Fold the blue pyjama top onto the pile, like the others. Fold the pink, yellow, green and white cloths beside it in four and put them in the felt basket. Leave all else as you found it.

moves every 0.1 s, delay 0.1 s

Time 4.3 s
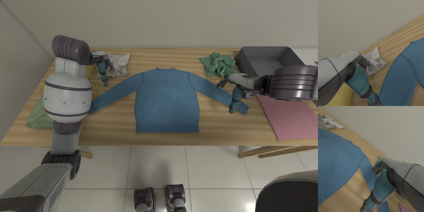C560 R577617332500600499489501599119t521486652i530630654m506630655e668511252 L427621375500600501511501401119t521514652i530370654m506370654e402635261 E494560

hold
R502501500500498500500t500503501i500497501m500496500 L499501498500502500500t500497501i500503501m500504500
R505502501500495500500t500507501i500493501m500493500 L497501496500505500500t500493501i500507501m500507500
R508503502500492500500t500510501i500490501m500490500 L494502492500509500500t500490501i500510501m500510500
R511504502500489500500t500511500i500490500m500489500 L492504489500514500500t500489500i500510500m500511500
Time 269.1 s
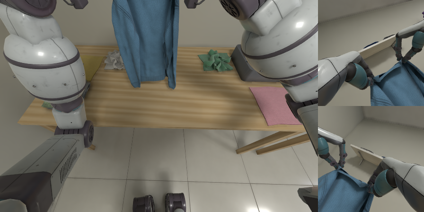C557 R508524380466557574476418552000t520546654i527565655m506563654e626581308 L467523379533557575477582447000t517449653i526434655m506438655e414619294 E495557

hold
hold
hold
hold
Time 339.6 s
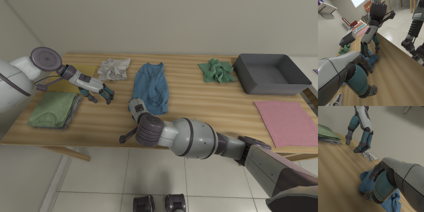C557 R470639329489595529467469589044t521526653i530590654m505591654e595633281 L426626341500600501400500500045t522474653i530409655m506410655e338566252 E495557

Re501497505
R500499500e504489515
Re507482523
Re508478527
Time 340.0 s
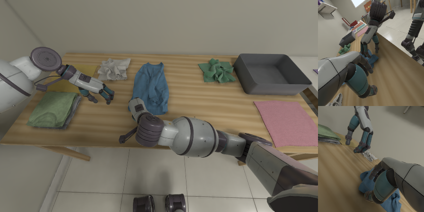C557 R470638329489595529467469589044t521526653i530590654m505591654e595631284 L426626341500600501400500500045t522474653i530409655m506410655e338566252 E495557

Re507476528
Re506476527
Re504475526
Re503475526
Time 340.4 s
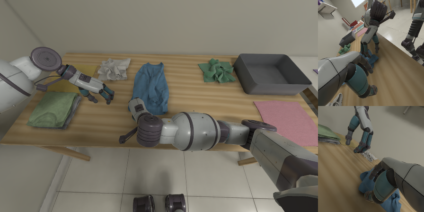C557 R470639329489595529467469589044t521526653i530590654m505591654e598621295 L426626341500600501400500500045t522474653i530409655m506410655e338566252 E495557

Re502474526
Re501474525
Re500473524
R499499500e499473523
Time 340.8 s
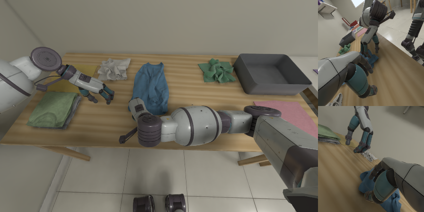C557 R471639329489595529467469589044t521526653i530590654m505591654e599611306 L426626341500600501400500500045t522474653i530409655m506410655e338566252 E495557

Re497473523
Re497473523
Re496474520
hold
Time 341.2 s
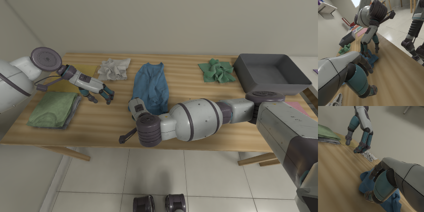C557 R470639329489595529467469589044t521526653i530590654m505591654e599599315 L426626341500600500400500500045t522474653i530409655m506410655e338566252 E495557

hold
hold
hold
hold
R500503500e500499501
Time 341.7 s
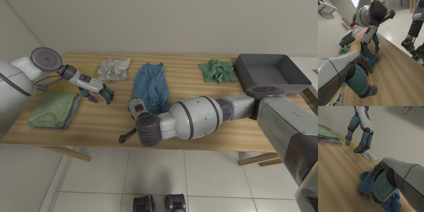C557 R470639329489595529467469589044t521526653i530590654m505591654e598596318 L426626341500600501400500500045t522474653i530409655m506410655e338566252 E495557

R500507500
R500511501
R500513500
R501511500
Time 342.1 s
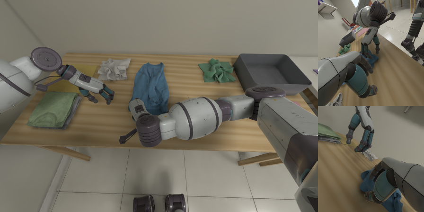C557 R470641329489595529467469589044t521526653i530590654m505591654e598596318 L426626341500600501400500500045t522474653i530409655m506410655e338566252 E495557

R501508500e501501499
R500504500
hold
Rt500499500
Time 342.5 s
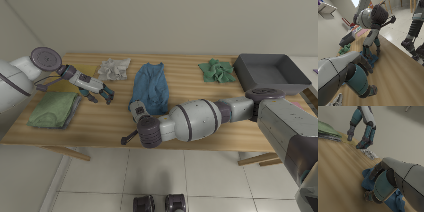C557 R470644329489595529467469589043t521527653i530590654m505591654e598597317 L426626341500600501400500500045t522474653i530409655m506410655e338566252 E495557

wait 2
Rt500501500i500499500m500498500
Rt500504500i500496500m500495500
hold
Rt500504500i500496500m500495500
R500501501t500504500i500496500m500495500
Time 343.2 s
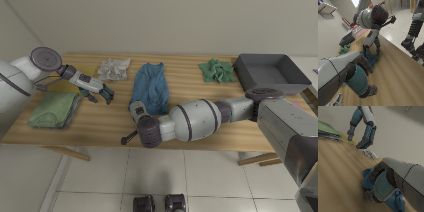C557 R470645329489595529467470589037t521529653i530587654m505587654e598597317 L426626341500600501400500500045t522474653i530409655m506410655e338566252 E495557

Ri500496500m500495500
Rt500504500i500496500m500495500
Rt500504500i500496500m500495500
Rt500504500i500496500m500495500
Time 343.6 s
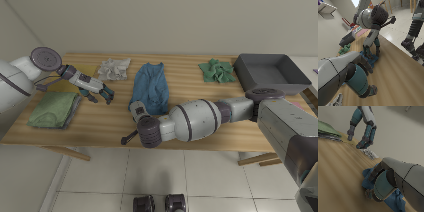C557 R470645329489595529467469589028t521533653i530582654m505581654e598597317 L426626341500600501400500500045t522474653i530409655m506410655e338566252 E495557

Rt500504500i500496500m500495500
Rt500504500i500496500m500495500
Rt500504500i500496500m500495500
Rt500504500i500495500m500495500
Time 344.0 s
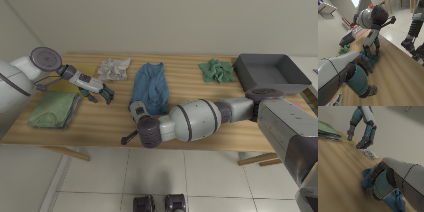C557 R470645329489595529467469589018t521538653i529577654m505575655e598597317 L426626341500600501400500500045t522474653i530409655m506410655e338566252 E495557

Rt500504500i500495500m500495500
Rt500504500i500495500m500495500
Rt500504500i500495500m500495500
Rt500504500i500495500m500494500
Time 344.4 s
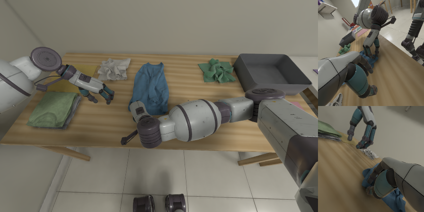C557 R470645329489595529467469589007t522543653i529572655m505569655e598597317 L426626341500600501400500500045t522474653i530409655m506410655e338566252 E495557

Rt500504500i500495500m500494500
Rt500504500i500495500m500495500
Rt500505500i500494500
Rt500506500i500493499
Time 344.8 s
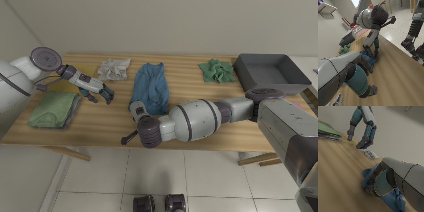C557 R470645329489595529467469589000t522546654i529567655m505562655e598597317 L426626341500600501400500500045t522474653i530409655m506410655e338566252 E495557

Rt500507499
Rt500509497i500492497m501497498
Rt501520493i499485495m501494497
Rt503530488i499479491m501491495
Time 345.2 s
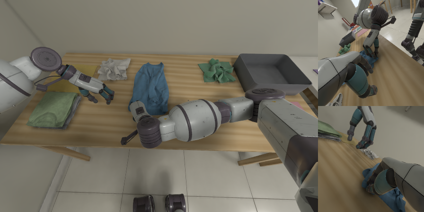C557 R470645329489595529467469589000t522546655i530565656m505561655e598597317 L426626341500600501400500500045t522474653i530409655m506410655e338566252 E495557

Rt503533487i498477490m501490495
hold
hold
hold
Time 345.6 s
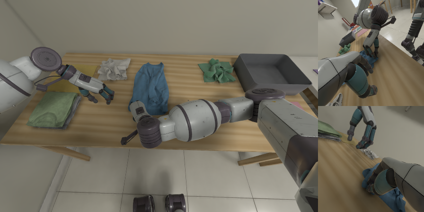C557 R470645329489595529467469589000t522548654i532564656m506560655e598597317 L426626341500600501400500500045t522474653i530409655m506410655e338566252 E495557

R499500500
hold
hold
R500501501
hold
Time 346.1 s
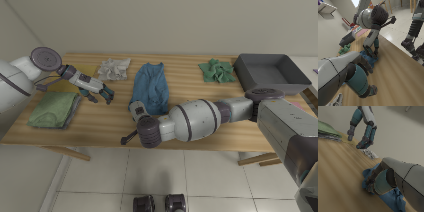C557 R470645329489595529467469589000t522548654i533563655m506560655e598598317 L426626341500600501400500500045t522474653i530409655m506410655e338566252 E495557

hold
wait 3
R499500501
hold
hold
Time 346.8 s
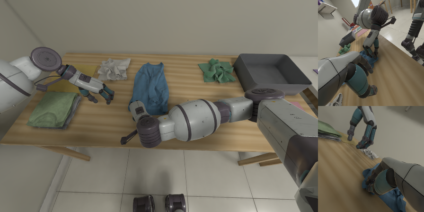C557 R470645329489595529467469589000t522548654i533563655m506560655e598598317 L426626341500600501400500500045t522474653i530409655m506410655e338566252 E495557

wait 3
R500494501499500500500
R500486502497499499500
R499478504495498498500e500483511
R499473505494497497500e499478514
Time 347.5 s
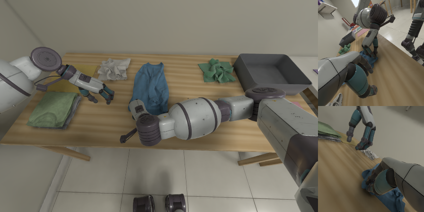C557 R470642330490596527466471590000t522548654i533563655m506560655e598596318 L426626341500600501400500500045t522474653i530409655m506410655e338566252 E495557

R499472506493497497500e499477513
R499474507493497497500e500479511
R501476508494497498500e503479510
R504477508495496498500e507479508
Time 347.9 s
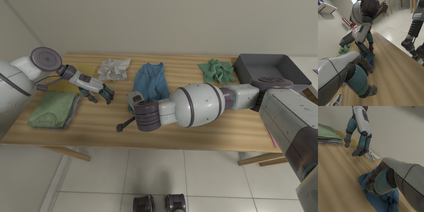C557 R470631332493598518461481590000t522548654i533563655m506560655e598587323 L426626341500600501400500500045t522474653i530409655m506410655e338566252 E495557

R508477510496495498500e513478504
R513477512497496499500e518476501
R517478513497496499500
R520479514496495498500
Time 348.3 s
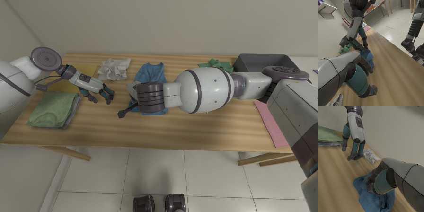C557 R473622336495599512455487589000t522548654i533563655m506560655e603578325 L426626341500600501400500500045t522474653i530409655m506410655e338566252 E495557

R522479515496495498500
R523481515496496498500
R525484515496496499500
R526486516497496499500e527479488
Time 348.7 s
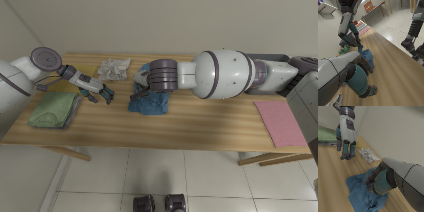C557 R482613342497600506449493586000t522548654i533563655m506560655e613568323 L426626341500600501400500500045t522474653i530409655m506410655e338566252 E495557

R526490515497496498500e525480488
R524493514497495498500e523484488
R523497512497495499500e522489486
R523499512498495500500e522492484
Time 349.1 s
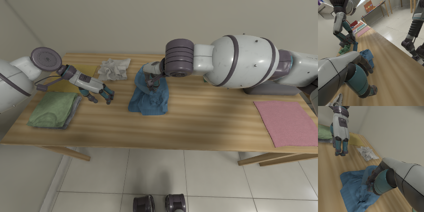C557 R493609348499600502443498582000t522548654i533563655m506560655e624560318 L426626341500600501400500500045t522474653i530409655m506410655e338566252 E495557

R523499512500495500500t503531487e522492483
R524501511500495500500
R524502510500495500500
R524503510500494500500
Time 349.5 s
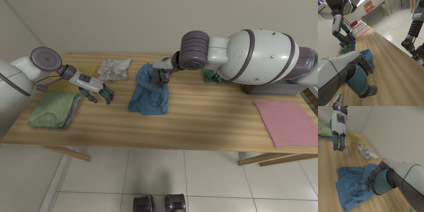C557 R503609353500600500437500578000t522548654i533563655m506560655e633557311 L426626341500600501400500500045t522474653i530409655m506410655e338566252 E495557

R525504510500494500500
R526506510500495500500
R527508510500495500500
R527509510500494500500e516493482
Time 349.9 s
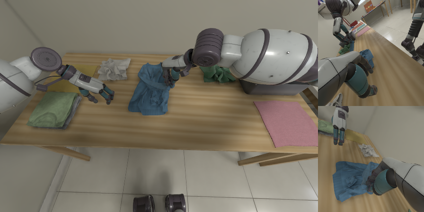C557 R513611357500600500431500572000t522549654i533563655m506560655e642555303 L426626341500600501400500500045t522474653i530409655m506410655e338566252 E495557

R527510510500494500500
R526511510500495500500i495479491
R522512507499496500500
R516509505500497500500
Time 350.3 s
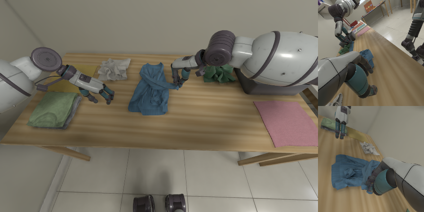C557 R524615361500600500425500566000t522548654i533563655m506560655e648554296 L426626341500600501400500500045t522474653i530409655m506410655e338566252 E495557

R509505502
hold
hold
hold
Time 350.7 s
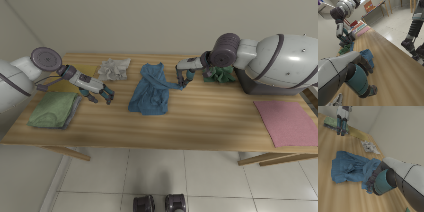C557 R529618363500600500423500564000t521548654i531563655m506560655e650554293 L426626341500600501400500500045t522474653i530409655m506410655e338566252 E495557

hold
hold
hold
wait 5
L506503502
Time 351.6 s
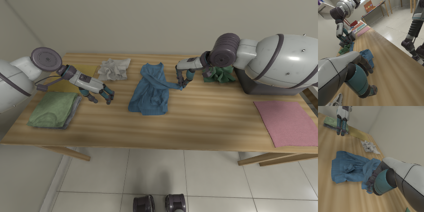C557 R529617363500600500423500564000t521548654i531563655m506560655e650554293 L426626341500600501400500500045t522474653i530409655m506410655e338566252 E495557

L513506504
L522509506499501500500
L528511507500502500500
L531512508500502500500
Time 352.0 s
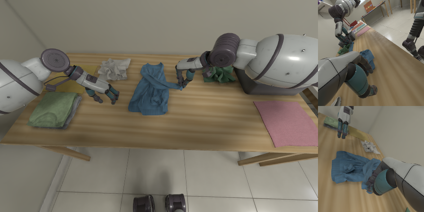C557 R529617363500600500423500564000t521548654i531563655m506560655e650554293 L433629343500600500400500501045t522474653i530409655m506410655e340569256 E495557

L531512508500502500500e513512522
R500500500 L530512507
L529511507501502500500
L524509506
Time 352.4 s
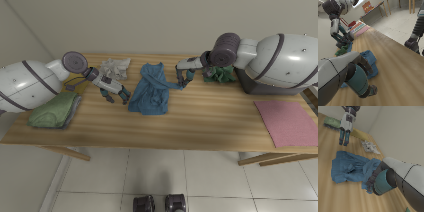C557 R529617363500600500423500564000t521548654i531563655m506560655e650554293 L445634346500600500400500503045t522474653i530409655m506410655e346575265 E495557

L517507504
L509504502
hold
hold
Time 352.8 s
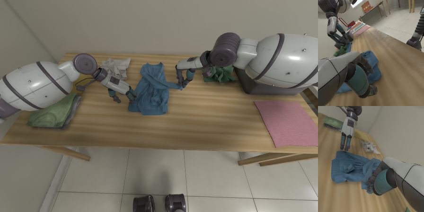C557 R529617363500600500423500564000t521548654i531563655m506560655e650553293 L452636348500600500400500504045t522474653i530409655m506410655e350578270 E495557

hold
L502502500500500499500
L504505500499500498500
L506508500499500496500
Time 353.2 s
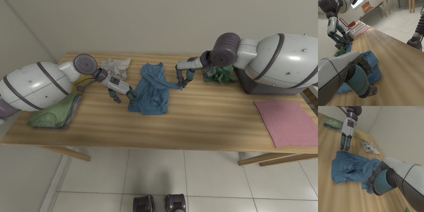C557 R529617363500600500423500564000t521548654i531563655m506560655e650554293 L452637348501600500400501504045t522474653i530409655m506410655e350579270 E495557

L507509500500500496500
L505511500500500496500
L504512500500500495500
L502513499500500496500
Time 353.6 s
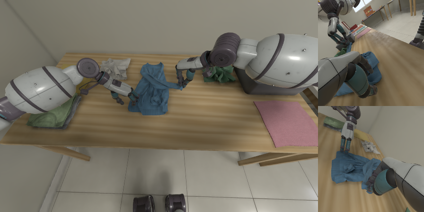C557 R529617363500600500423500564000t521548654i531563655m506560655e650554293 L455641348507600500400507504045t522474653i530409655m506410655e351582270 E495557

L500512500500500497500
L500510500
L500508500
hold
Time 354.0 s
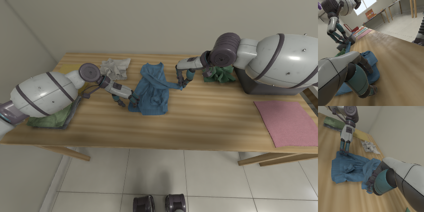C557 R529617363500600500423500564000t521548654i531563655m506560655e650554293 L456646348511599499401511504045t522474653i530409655m506410655e352585268 E495557

hold
hold
L501502500t500497500i500504500m500504500e500497501
Lt500496500i500506500m500506500
L502502500
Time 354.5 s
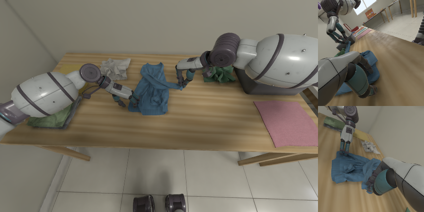C557 R529617363500600500423500564000t521548654i531563655m506560655e650554293 L456646348510599500401510504042t522474653i530411655m506411655e352585268 E495557

Lt499496500i500506500m500506500
L503502500t500496500i500506500m500506500
L503502500t500495500i500506500m500506500
L503502499t500495500i500506500m500506500
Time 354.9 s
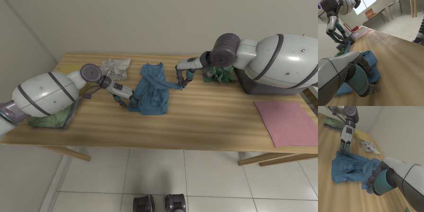C557 R529618363500600500423500564000t521548654i531563655m506560655e650554293 L456646348510600499401510504031t522471653i530419655m506419655e352585269 E495557

L503502499t500494500i500506500m500506500
Lt500494500i500506500m500506500
L502502500t500494500i500506500m500506500
L503502500t500494500i500506500m500506500
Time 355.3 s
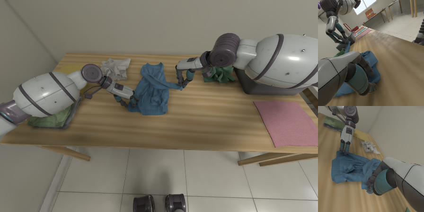C557 R529617363500600500423500564000t521548654i531563655m506560655e650554293 L457646348510600499401510504019t522466654i530426655m506426655e353585269 E495557

L503502500t500494500i500506500m500506500
L503502500t500493499i500507499m500506499
L503502500t500493499i500507499m500506499
Lt500493500i500506500m500506500
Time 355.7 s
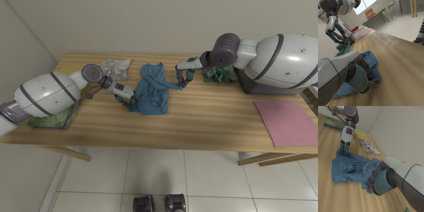C557 R529617363500600500423500564000t521548654i531563655m506560655e650554293 L458647348510599499401510504005t522459653i530434655m506434655e353585269 E495557

L502501500i500505500m500505500
L502501500t500495500
L503502500t500492499
Lt500495499
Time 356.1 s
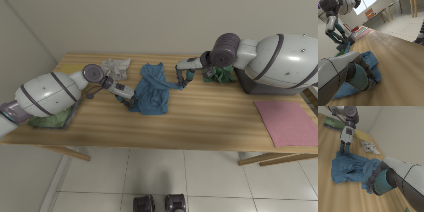C557 R529617363500600500423500564000t521548654i531563655m506560655e650554293 L459646348510599499401510504000t522457654i530438655m505438655e353586270 E495557

Lt501485496i499509497m501504498
Lt502475491i498516494m501508496
Lt503467487i498521491m501510495
hold
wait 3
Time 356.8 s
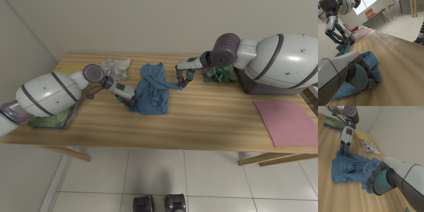C557 R529617363500600500423500564000t521548654i531563655m506560655e650554293 L459647348510599499401510504000t521455654i530438655m506442654e354586270 E495557

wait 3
L501499500500500502500
L502496500501500504500
L503492500501500506500
L504490499500500508500
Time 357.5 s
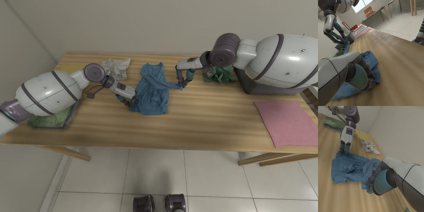C557 R529617363500600500423500564000t521548654i531563655m506560655e650554293 L459646348506600500400506504000t521455654i530438655m506442654e354585271 E495557

L506489499500500509500
L507490499500500509500
L508491500501500509500
L509492500500500509500
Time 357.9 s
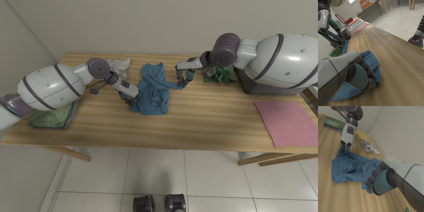C557 R529617363500600500423500564000t521548654i531563655m506560655e650554293 L461641347493600500400493504000t521455654i530438655m506442654e356582276 E495557

L510492499500500509500
L511493499501500509500
L512494499501500509500
L512495499500500509500e513493521
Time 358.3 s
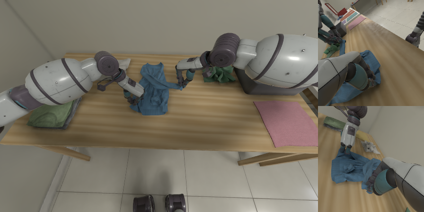C557 R529617363500600500423500564000t521548654i531563655m506560655e650554293 L465638347480598501402480504000t521455654i530438655m506442654e360580283 E495557

L512496499500500509500
L512498499500500509500
L512499499500500509500
L512500499501500509500
